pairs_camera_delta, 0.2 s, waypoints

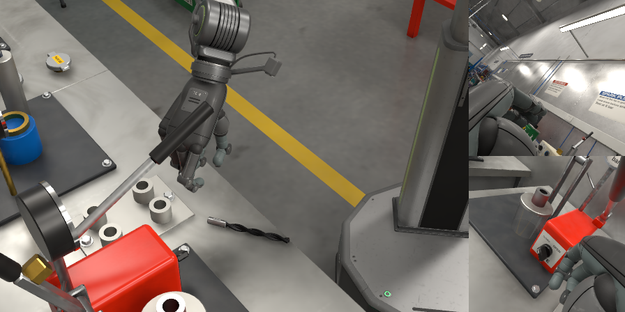R -42 34 1026, 10 76 64, -52 59 -62, 23, tips 19 27 128, 20 85 130, 7 52 88, -12 48 78, -26 47 70. L 850 138 793, -66 50 -56, -68 -9 73, 114, tips 18 13 147, 25 -124 148, 5 -124 149, -15 -125 145, -33 -123 122. Camera 855, -1 -72 -69

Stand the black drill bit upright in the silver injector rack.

R: position x=+63 y=+28 z=+13 rotation rx=+0.8 ry=-5.7 rz=-3.4 grip=+1 thumb thumb_x=+0 thumb_y=+0 thumb_z=+0 index index_x=+0 index_y=+0 index_z=+0 middle middle_x=+0 middle_y=+0 middle_z=+0 ring ring_x=+0 ring_y=+0 ring_z=+0 little little_x=+0 little_y=-1 little_z=+0 | L: position x=+0 y=+0 z=+0 rotation rx=-0.1 ry=+0.0 rz=+0.1
